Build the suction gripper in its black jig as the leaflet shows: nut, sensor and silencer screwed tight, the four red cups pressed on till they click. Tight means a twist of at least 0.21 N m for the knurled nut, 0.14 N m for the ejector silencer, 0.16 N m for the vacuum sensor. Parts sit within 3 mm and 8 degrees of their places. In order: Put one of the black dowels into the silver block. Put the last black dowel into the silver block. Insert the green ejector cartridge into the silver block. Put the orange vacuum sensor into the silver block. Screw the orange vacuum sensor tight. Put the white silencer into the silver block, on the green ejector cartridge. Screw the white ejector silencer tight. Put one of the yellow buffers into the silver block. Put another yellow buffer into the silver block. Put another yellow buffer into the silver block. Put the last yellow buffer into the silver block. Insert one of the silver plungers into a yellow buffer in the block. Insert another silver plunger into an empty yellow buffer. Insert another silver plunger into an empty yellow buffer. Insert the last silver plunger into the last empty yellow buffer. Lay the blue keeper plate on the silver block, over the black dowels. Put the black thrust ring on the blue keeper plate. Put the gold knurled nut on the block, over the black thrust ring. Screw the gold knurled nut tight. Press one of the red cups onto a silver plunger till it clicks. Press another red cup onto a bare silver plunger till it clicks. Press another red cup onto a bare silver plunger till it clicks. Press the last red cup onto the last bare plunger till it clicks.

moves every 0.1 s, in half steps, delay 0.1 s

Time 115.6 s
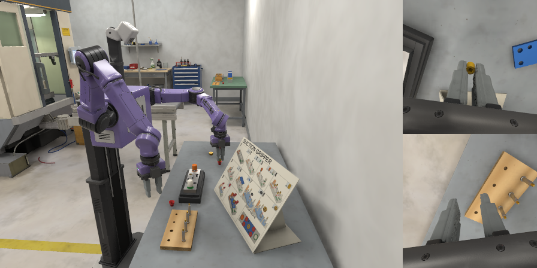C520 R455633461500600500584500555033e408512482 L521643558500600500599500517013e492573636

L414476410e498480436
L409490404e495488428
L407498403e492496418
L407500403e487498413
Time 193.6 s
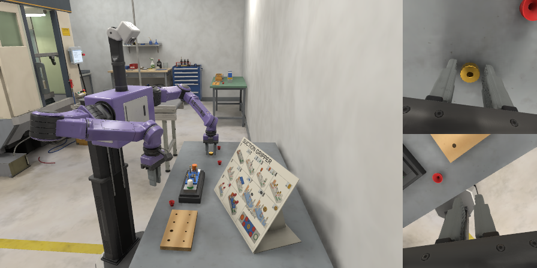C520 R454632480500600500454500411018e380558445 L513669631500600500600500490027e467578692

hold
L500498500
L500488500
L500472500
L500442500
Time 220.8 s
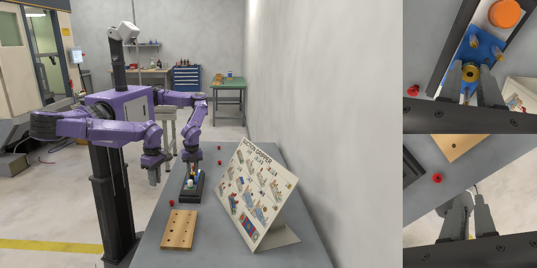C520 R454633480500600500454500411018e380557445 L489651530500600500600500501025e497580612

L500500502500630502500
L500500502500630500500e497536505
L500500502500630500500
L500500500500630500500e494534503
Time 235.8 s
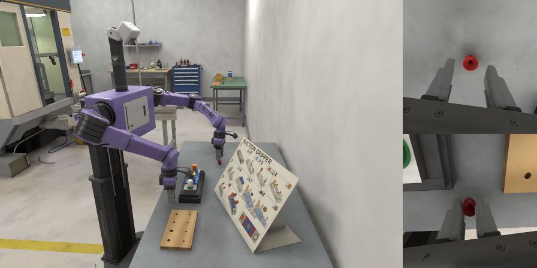C520 R467660496500600500504500400020e412561451 L525660597500600500470500405046e486591670

R524408537500516502500
R539414557500526502500
R549426571500532502500
R557438580500538500500
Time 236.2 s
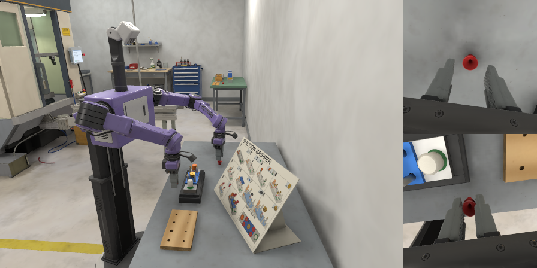C520 R473645505500600500490500401020e416552456 L525660597500600500470500405046e486591670

R557448582500538500500e565464559
R549464571500534500500
R539480557502528500500
R524496537502518500500
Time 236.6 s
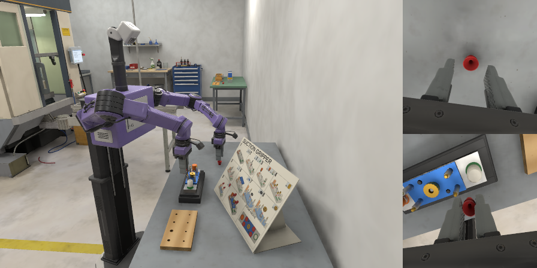C520 R482638518500600500469500405020e427546466 L525660597500600500470500405046e486591670

R513506520
R505508507
R502504502500502498500
hold
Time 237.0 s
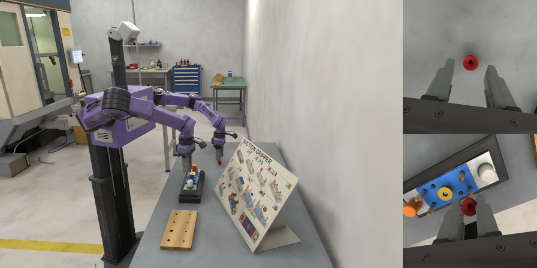C520 R483639520500600500465500406023e429546468 L525660597500600500470500405046e486591670

hold
hold
R498508498500500500490
R498514498
R498518498
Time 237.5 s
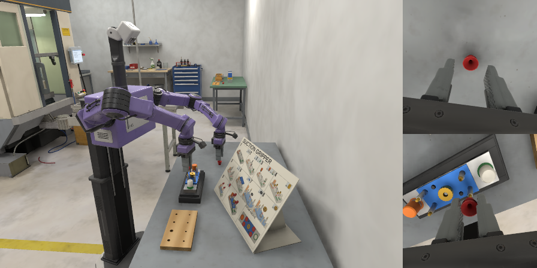C520 R483639520500600500465500406024e430546468 L525660597500600500470500405046e486591670

R500516500
R500516500
R500514500
R498510500
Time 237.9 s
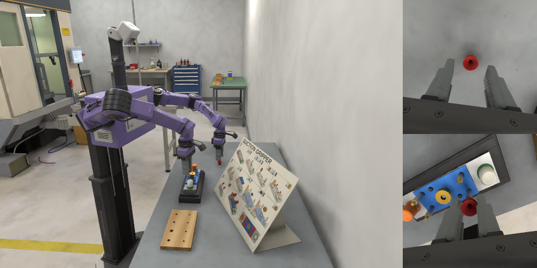C520 R483642520500600500465500406024e431548468 L525660597500600500470500405046e486591670

hold
hold
hold
R502506500
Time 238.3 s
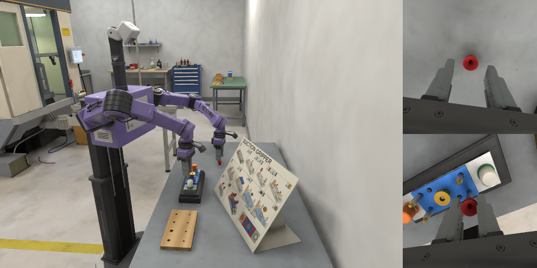C520 R483643520500600500465500406024e431548468 L525660597500600500470500405046e486591670

R502512500
R500518500
R500522500
hold
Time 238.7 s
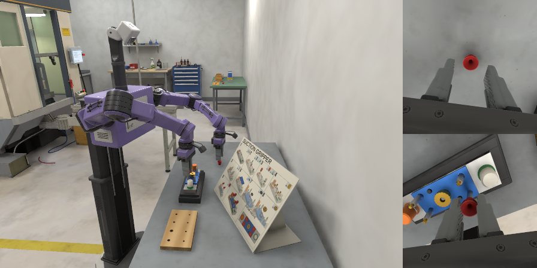C520 R483644521501600500465500406024e431548469 L525660597500600500470500405046e486591670

hold
R500514498
R498508498
R498500498
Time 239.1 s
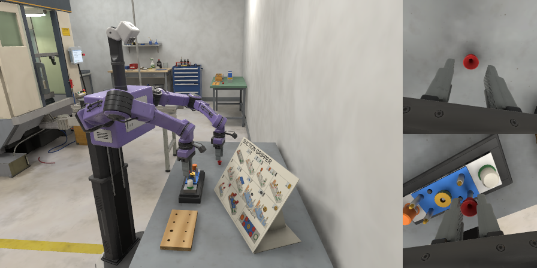C520 R483644521501600500465500406024e431548469 L525660597500600500470500405046e486591670

R500496500
R500494500
hold
hold
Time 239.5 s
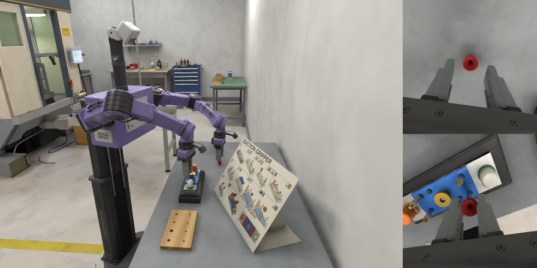C520 R483644520500600500465500406024e431548469 L525660597500600500470500405046e486591670

L500516500
L500532498
R498498500 L500544498
R498500500 L500542498
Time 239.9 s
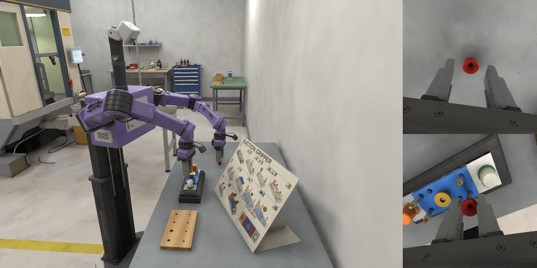C520 R483644520500600500465500406024e431548469 L525664597500600500470500405046e487592669

L500528500
hold
hold
R500502500500500500510 L498500500500500500471
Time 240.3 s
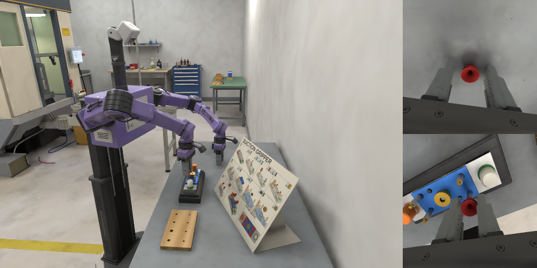C520 R483644520500600500465500406024e431548469 L525668597500600500470500405046e487593669

R500502500500500500509
hold
hold
R500496500 L500498500
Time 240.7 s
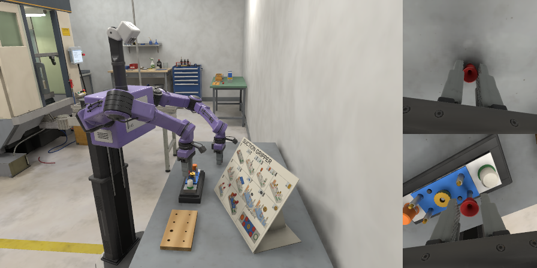C520 R483644520500600500465500406033e431548469 L525668597500600500470500405021e487593669

R500486500e495500495 L500488498
R497472496 L497474494
R487456484 L491456481500498500500
R477446465 L481442465500496500500e511486490
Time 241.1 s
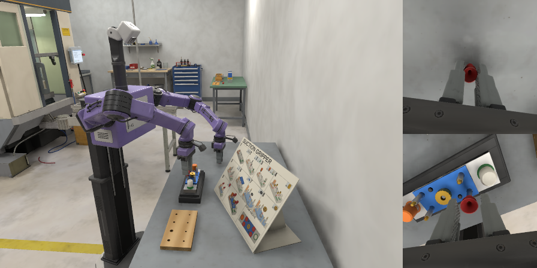C520 R483640520500600500465500406033e429547467 L525664596500600500470500405020e487592669

R458452436 L464438439500494500500e520492471
R444466411 L453440418502492500500e526494458
R433482393500500502500 L445448401502490500500e533494438
R428492385 L442452395500488500500e536488428
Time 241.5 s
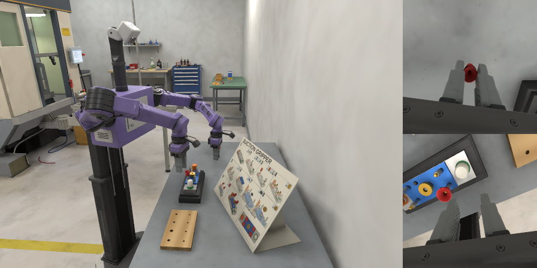C520 R474633506501600500465501406033e414545458 L518654583500600500475500403020e491590662

R426500384 L440454394500488500500e534488420
R426500386 L442454395500488500500e532484416
R426500386 L442454395500490500500e529482409
R427500390 L442454395500490500500e524478405
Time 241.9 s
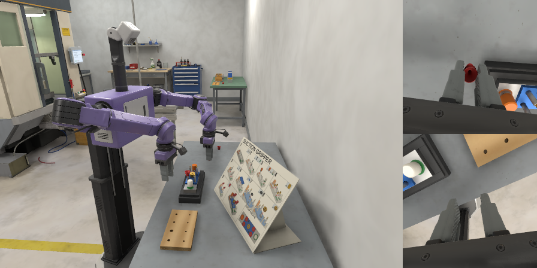C520 R462632486501600501465501406033e391552448 L507645564500600500482500402020e497588647

R434502401 L440456398500490500500e518476404
R443504416 L443460401500490500500e512476405
R461502439 L451472414498490502500e506480416
R474502461 L462486433498492502500e500492433
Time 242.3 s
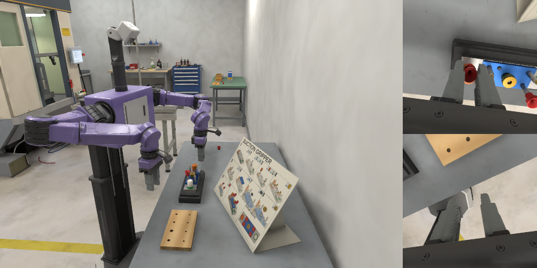C520 R451633470501600501465501406033e372565445 L497638547500600501488501401020e500583630

R487500482 L477498457
L486506476
L495508491500498500506
R500500500 L497504496
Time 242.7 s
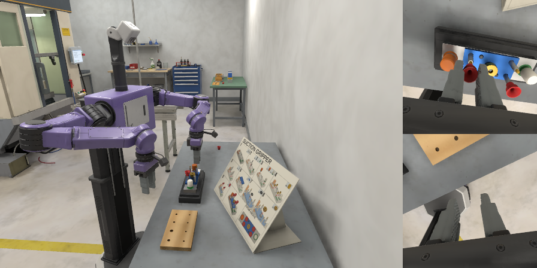C520 R450633468500600500465500406033e369567445 L494639541499600500490500400022e499583624

hold
hold
hold
hold
L500500502500500500490
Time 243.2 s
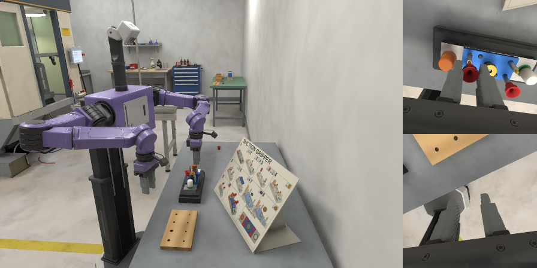C520 R450633468500600500465500406033e370567445 L494639540500600500491500400024e499583624

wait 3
L500508500
L500516500
L498522500
L500520500
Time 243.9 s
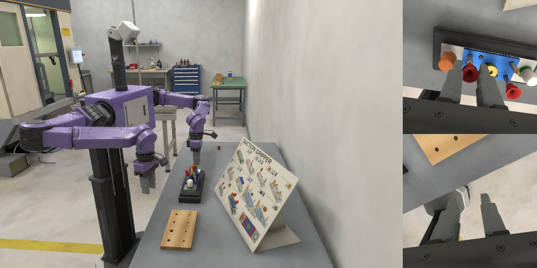C520 R450633468500600500465500406033e370567445 L494641540500600500491500400024e499584624

L500514500
hold
hold
hold
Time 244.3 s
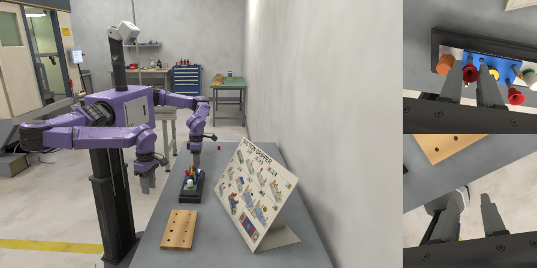C520 R450633468500600500465500406033e370567445 L494643540500600500491500400024e499585624

L498506500
L498512500
L498518500
L500522502
L500522502500500500500
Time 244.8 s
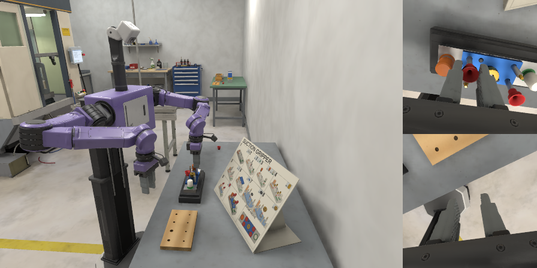C520 R449632468500600500465500406033e370566445 L493643540500600500491500400024e499586624

hold
L500514502
L500508502e498512502
L500500502e500504500
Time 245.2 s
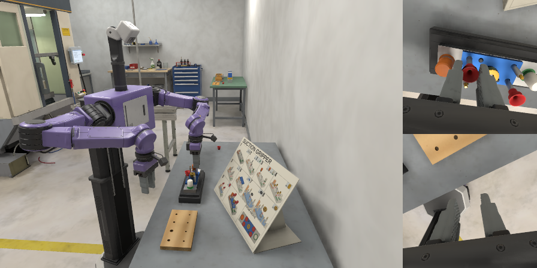C520 R449633468500600500465500406033e370567445 L493644540501600499491499400024e499586624

L500494502
hold
hold
hold
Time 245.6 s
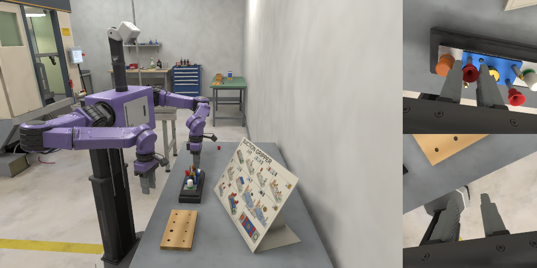C520 R450633468500600500465500406033e369567445 L494643540500600500491500400024e499586624

L500498500
L500500500500500500510
hold
hold
hold
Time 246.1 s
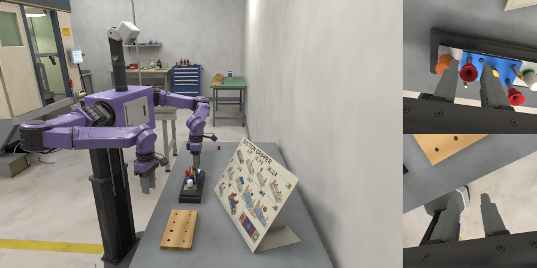C520 R450633468500600500465500406033e370567445 L494643540500600500491500400034e499586624

L500498502
L500478502
L501456506500500500512
L509448533e505474536
L518458568e504482568
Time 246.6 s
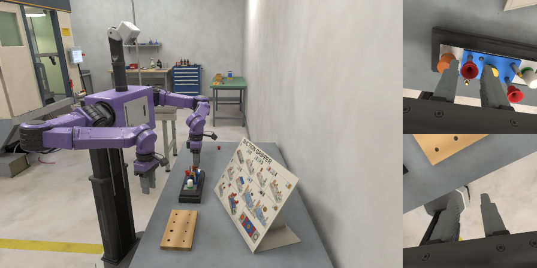C520 R450633468500600500465500406033e370567445 L494639541500600500491500400046e499582626

L532484602e499496601
L537508622e490508619
L540522632e479514627
L538528632e468512626
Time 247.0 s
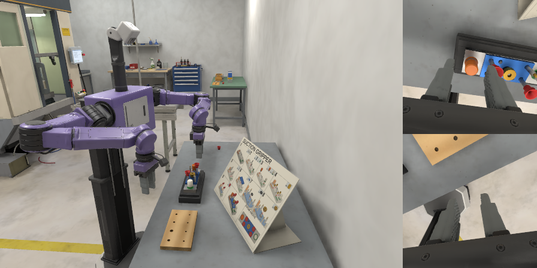C520 R450633468500600500465500406033e369567445 L499636558500600499491499400046e498583646

L538528632e460506621
L538528630e451506617
L538528632e444502610
L538528632e437498605
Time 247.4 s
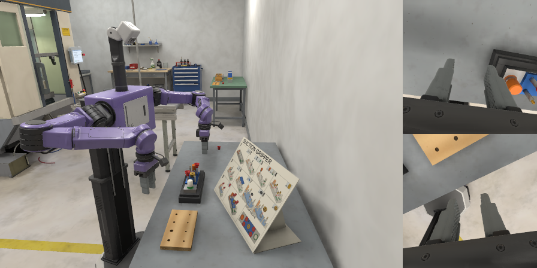C520 R450633468500600500465500406033e369567445 L506641581500600499491499400046e490584667

L538528632e433492595
L538526630e432488585
L538526630e431482577
L538526630e431482567
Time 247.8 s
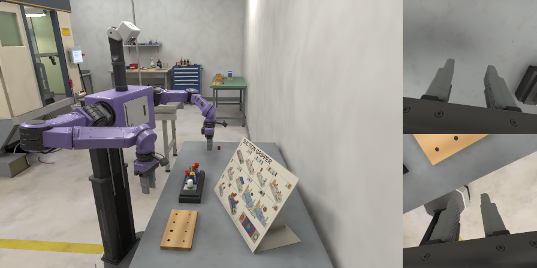C520 R450633468500600500465500406033e369567445 L513646604500600499491499400046e478582683

L538526630
L538526630
L538528630
L537528628
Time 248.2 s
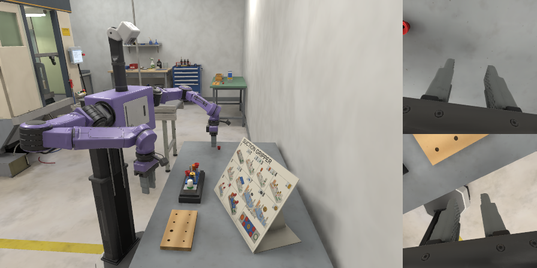C520 R450633468500600500465500406033e369567445 L519650627500600500491500400046e467578692

L537528624
L534530616
L525532587
L516534554
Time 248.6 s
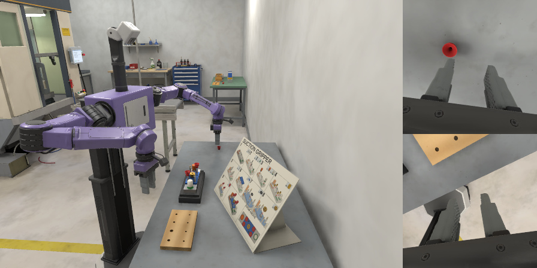C520 R450633468500600500465500406033e369567445 L526656649500600500491500400046e460576696

L508524523
L503512508
hold
hold
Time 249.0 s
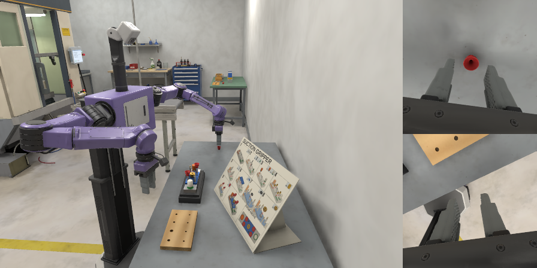C520 R450633468500600500465500406033e369567445 L527660654500600500491500400046e460577696

hold
L500518498
L501534496
L501546496
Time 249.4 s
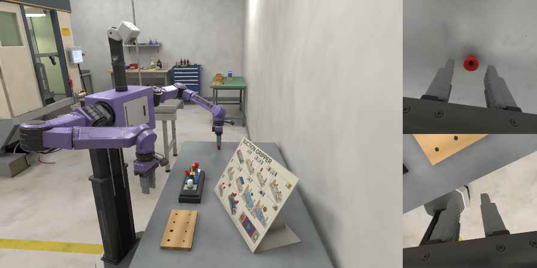C520 R450633468500600500465500406033e370567445 L527662653500600500491500400046e461577695

L502542498
L500528500
hold
hold
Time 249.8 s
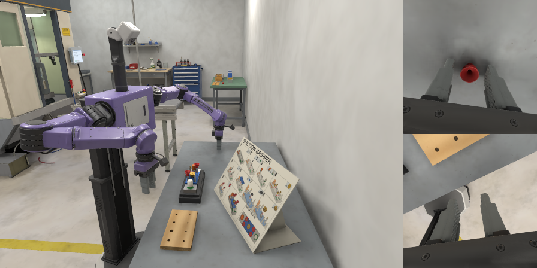C520 R450633468500600500465500406033e369567445 L528668653500600500491500400046e463579694

L500500500500500500471
L500500500
hold
hold
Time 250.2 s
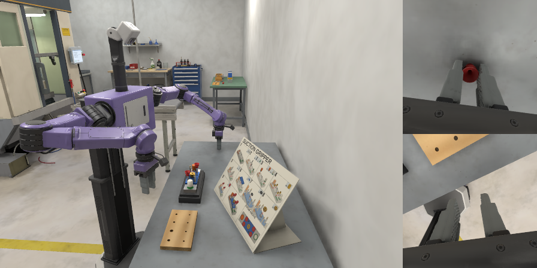C520 R450633468500600500465500406033e370567445 L527668653500600500491500400022e463579694

L500498500
L500488500
L498472498
L492452489500500500497
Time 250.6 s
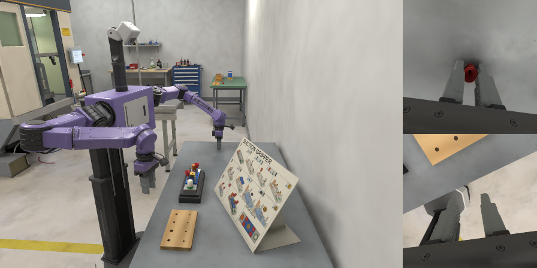C520 R450633468500600500465500406033e370567445 L527666653500600500491500400020e462578695

L482436474
L468432450
L453438430
L440454412
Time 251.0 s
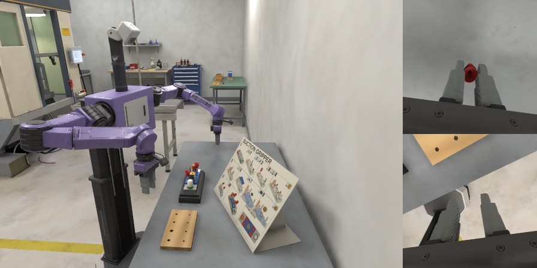C520 R450633468500600500465500406033e370567445 L523655646500600500491500400020e460576696

L433468401
L428478396
L427480394
L431480391
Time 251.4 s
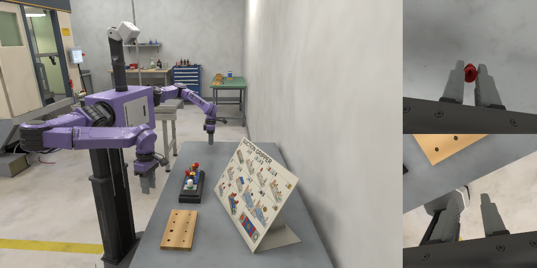C520 R450633468500600500465500406033e370567445 L510650628500600500491500400020e463577695

L435480388e551524464
L438478386
L442480385
L450478382
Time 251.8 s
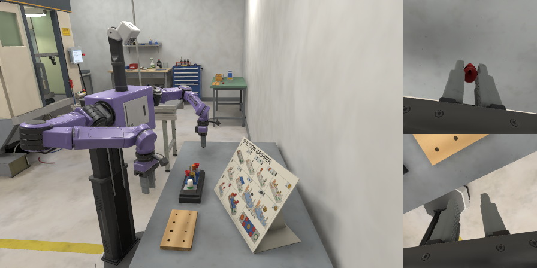C520 R450633468500600500465500406033e370567445 L499646608500600500491500400020e473581687

L456480379
L461478378e582522399
L465480376e576520389
L471478375e569514380
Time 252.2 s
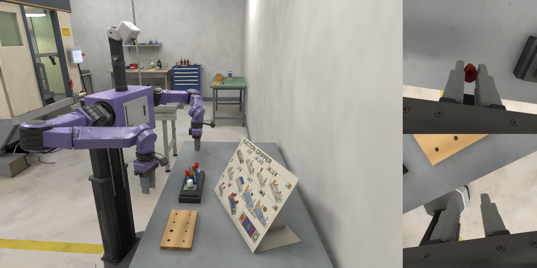C520 R450633468500600500465500406033e370567445 L492642587500600500491500400020e488585670

L477480374e560506376
L481478373e550500373
L483480373e539494371
L485480375e528494374
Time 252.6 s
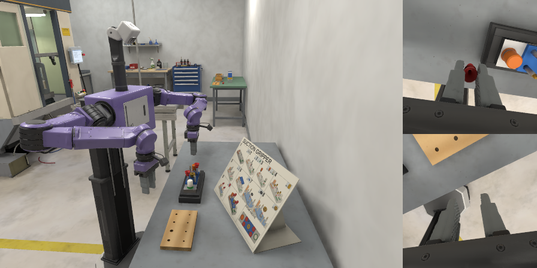C520 R450633468500600500465500406033e370567445 L488639564499600501491500400020e497585648

L488484380e516494380
L488492397e507496396
L491502416498502498500e500502417
L494510446
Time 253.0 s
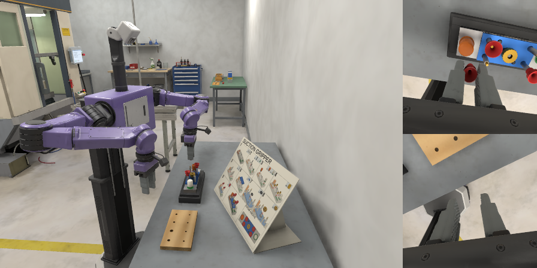C520 R450633468500600500465500406033e370567445 L486637545500600501491501400020e499584628

L498512470
L500510490
L502506498498500500505
hold
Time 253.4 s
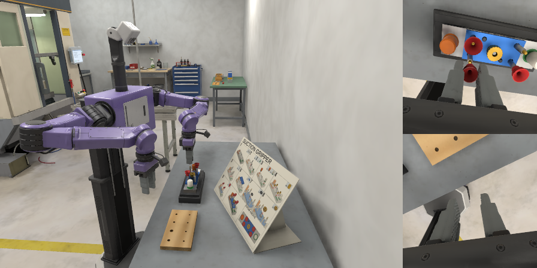C520 R450633468500600500465500406033e370567445 L485639541500600500490500400022e499585624

hold
hold
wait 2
L500508500500500500490
L500516500
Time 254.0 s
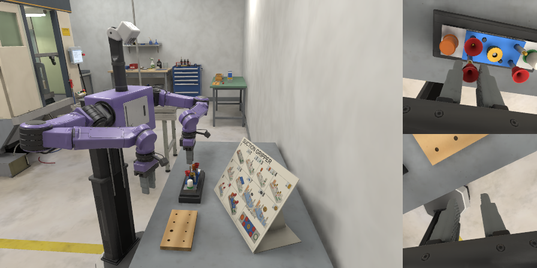C520 R450633468500600500465500406033e370567445 L485639541500600500490500400024e499586624

L498524500
L498522500
L500514500
L500506500
